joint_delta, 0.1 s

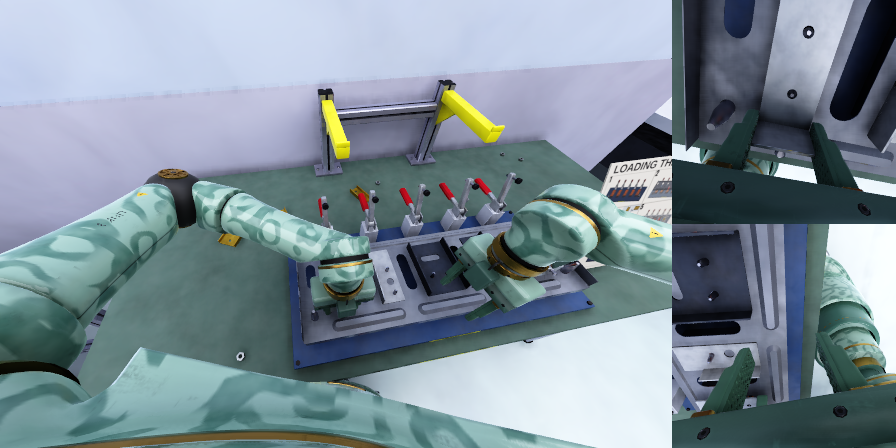R joints 78 59 -84 133 -124 98 102, 323 -191 173, -11 17 -98, -86 -52 0, 62. L joints 75 18 -98 122 -149 107 91, 290 29 98, 0 0 -100, 35 -94 0, 50. Torso joints 362. Base. Head 10 52. Camera 132 13 591, 61 11 -79, 17 -98 0

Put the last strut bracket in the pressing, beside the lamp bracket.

L493500492492494489503490 B500500500
